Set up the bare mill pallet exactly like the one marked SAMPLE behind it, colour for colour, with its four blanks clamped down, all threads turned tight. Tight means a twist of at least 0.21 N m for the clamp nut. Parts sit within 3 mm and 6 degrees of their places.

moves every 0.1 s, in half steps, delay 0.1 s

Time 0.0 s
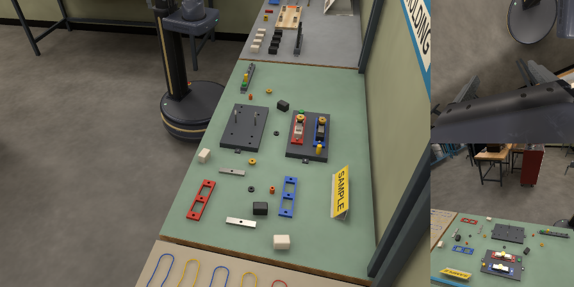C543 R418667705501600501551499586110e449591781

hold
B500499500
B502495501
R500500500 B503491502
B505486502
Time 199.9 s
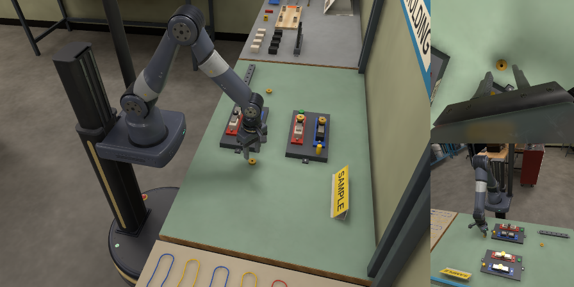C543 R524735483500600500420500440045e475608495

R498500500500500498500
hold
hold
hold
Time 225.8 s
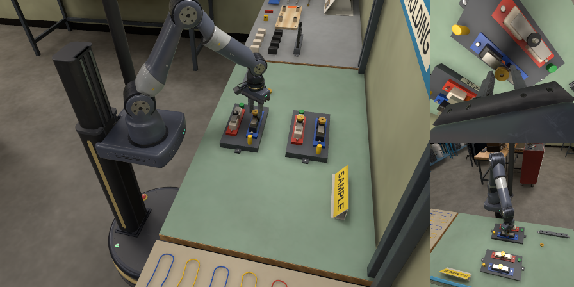C543 R531724534500600500425500566037e473606520

R498500498500390500500
R498500498500392500500
R498498498498394500500
R500498498498392498500
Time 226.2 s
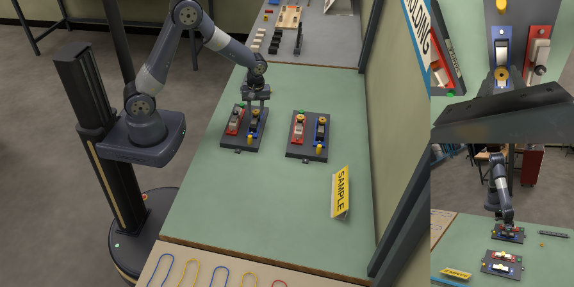C543 R531725534500600501400500490037e473606520

R498498500500390498500
R498498498500392500500
R498498498498392500500
R498500498498390500500
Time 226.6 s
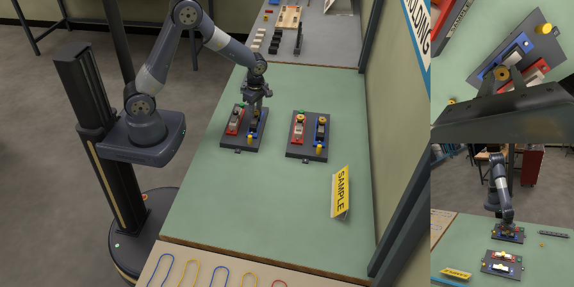C543 R531724533500600500440500420037e473606520

R498500500500398500480
R498498498500438500500
R498498498
hold
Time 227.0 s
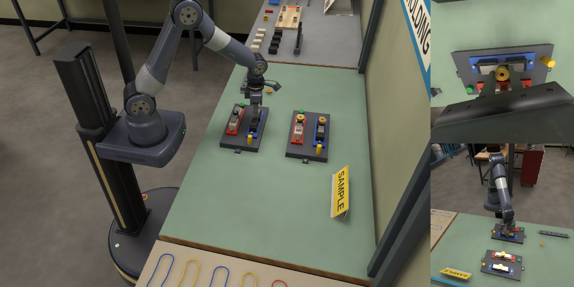C543 R531725533499600500495500400029e473606520

R500498500502508498500
R500498500502546498500
R498498500500588500500
R498498500500604500500
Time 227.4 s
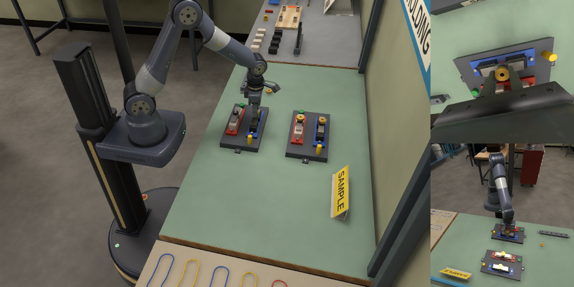C543 R531725533500600500471500404029e473606520

R498498500502606500500
R498498498502608500500
R498498498502608500500
R498498498502610500500
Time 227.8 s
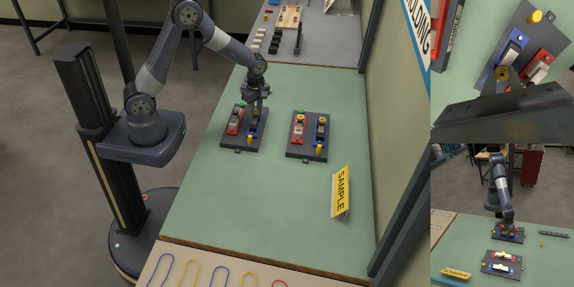C543 R531725534500600500410500456027e473606520

R498498498502608500500
R498498498502608500500
R496498498502608500500
R496498498502608500500
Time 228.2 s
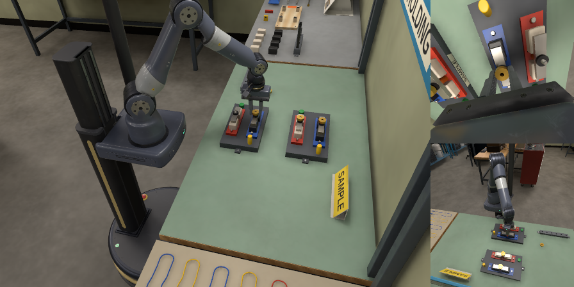C543 R532725534500600500407500536027e473606520

R496498498502608500500
R496498498502608500500
R496498498502608500500
R494498500502608500500
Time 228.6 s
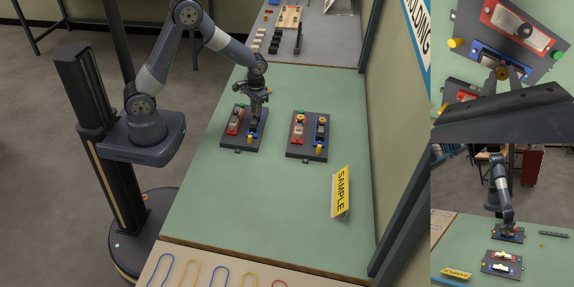C543 R532725533500600500473500596027e473606520

R494498500502608500500
R494498500502608500500
R494498500504608500500
R494498500504608500500
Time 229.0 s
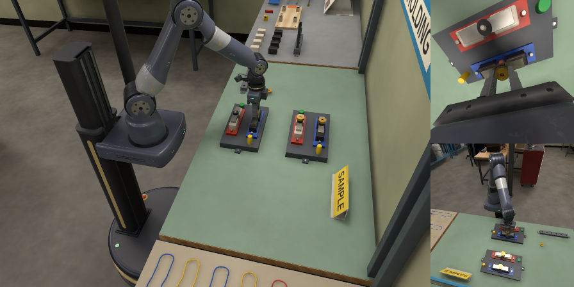C543 R532725533500600499543501590027e473606520

R496498502502608500500
R496498502502608500500
R496498502502606500500
R496498502502606500500
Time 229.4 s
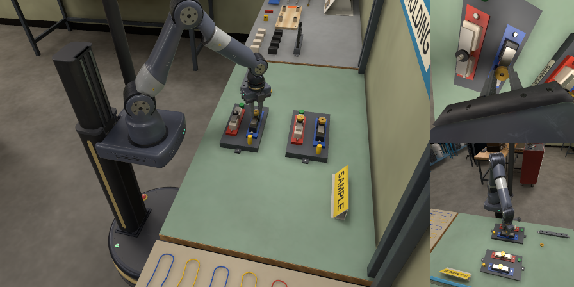C543 R532725533500600499595501530027e473606520

R496498502502608498500
R498498502502608498500
R498498502502608498500
R498498502502608498500
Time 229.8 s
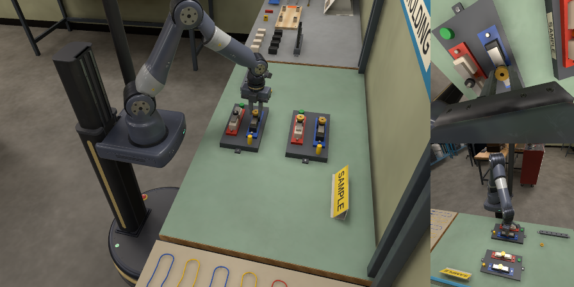C543 R531725533499600499587500451027e473606520

R498498502502600498500
R498498502502562498500
R498498502502524498500
hold
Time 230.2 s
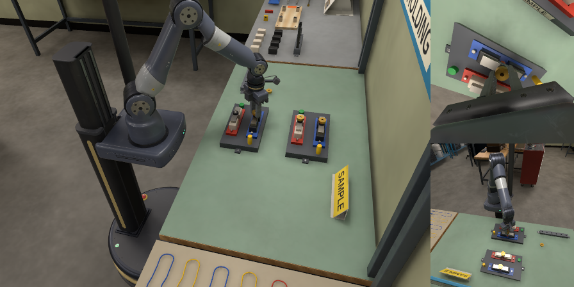C543 R531725533500600500545500411027e473606520

hold
R498498502502498500510
hold
hold
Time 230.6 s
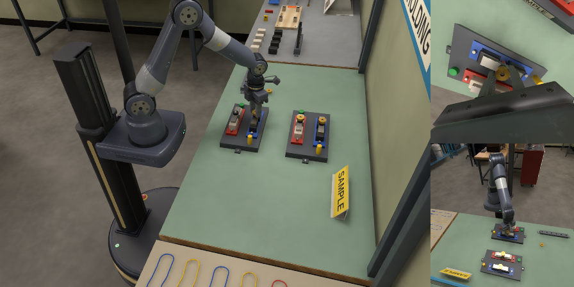C543 R531725534499600500545501411037e473606520

hold
R500498498500492498500
R500498498500454498500
R498500498500414500500
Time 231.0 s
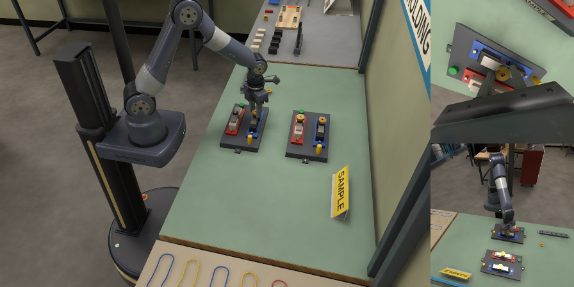C543 R531725534500600500551500414037e473606520

R498500498498396500500
R498498500498394500500
R498498500500392500500
R498498498500392500500
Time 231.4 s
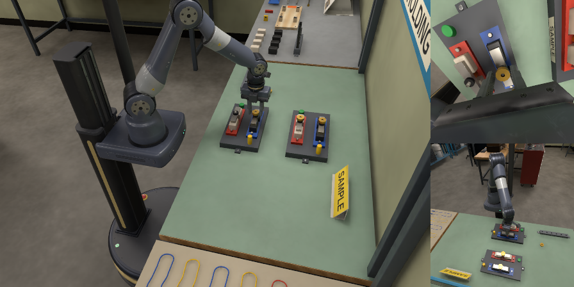C543 R531725534500600500597500475037e473606520

R498498498500392500500
R498498498500392500500
R498500498500392500500
R498500498500392500500
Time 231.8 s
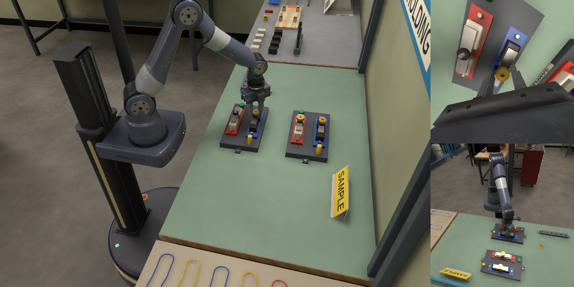C543 R531725533500600500584500554037e473606520

R498498500500390498500
R498498500500392498500
R498498498498394500500
R498500498498392500500
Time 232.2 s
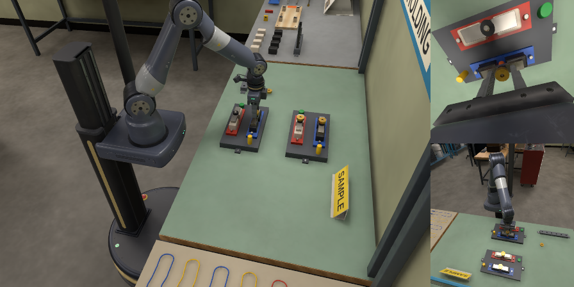C543 R531725534500600501518499598037e473606520

R498500500500392500500
R498498500500392500500
R500498498498392500500
R498498498498392498500
